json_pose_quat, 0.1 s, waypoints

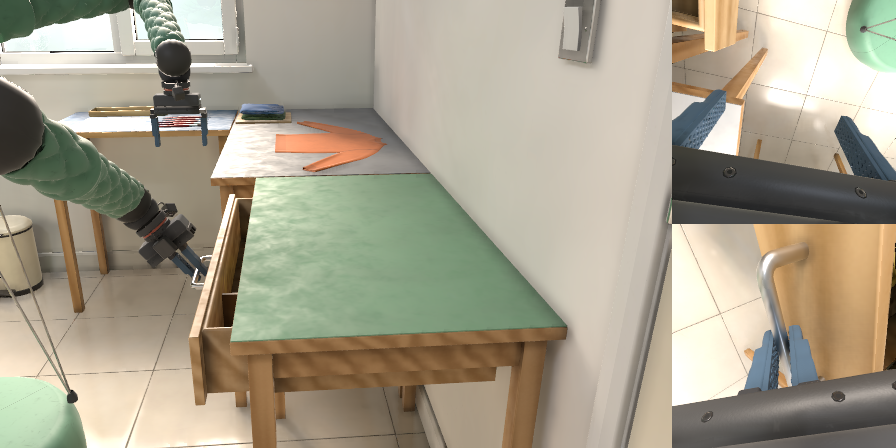R 647 -124 692, 61 1 -79, 79 2 61, 12. L 565 243 896, 0 -1 -100, -100 -1 0, 108. Base. Camera 855 -1258 1220, 7 93 -35, 100 -7 0
{"right": {"position": [0.647, -0.124, 0.692], "rotation": [0.227, 0.664, 0.676, 0.228], "gripper": 0.012}, "left": {"position": [0.565, 0.243, 0.896], "rotation": [0.002, 0.710, -0.704, 0.002], "gripper": 0.108}, "base": [0.000, 0.000, 0.000]}

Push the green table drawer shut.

{"right": {"position": [0.678, -0.124, 0.692], "rotation": [0.226, 0.666, 0.674, 0.227], "gripper": 0.000}, "left": {"rotation": [0.002, 0.708, -0.706, 0.000]}, "base": [0.001, -0.001, 0.000]}
